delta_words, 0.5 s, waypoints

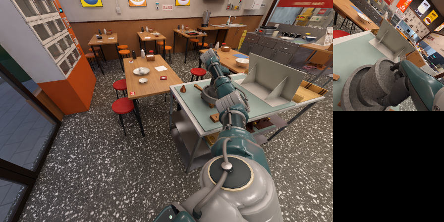R 360 390 694, 19 98 3, 93 -19 30, 53, tips 16 1 124, 16 91 126, 6 45 63, -10 43 56, -22 42 51. Base. Head -42 44. Camera 1389, 0 70 71, 100 0 0

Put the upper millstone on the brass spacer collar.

R down 21 near 1 tipright 1 close 15t502536497i501465497m500499501r500500500l501499501 B500500500
